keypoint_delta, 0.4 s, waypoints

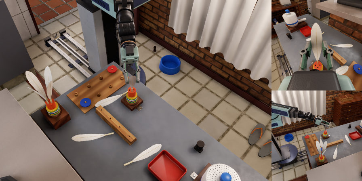R -10 722 639, 11 32 -94, -99 0 -11, 31. Base. Camera 915, 0 78 63, 100 -1 0

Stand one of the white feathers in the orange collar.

R500501500506500501494500500 B499500500
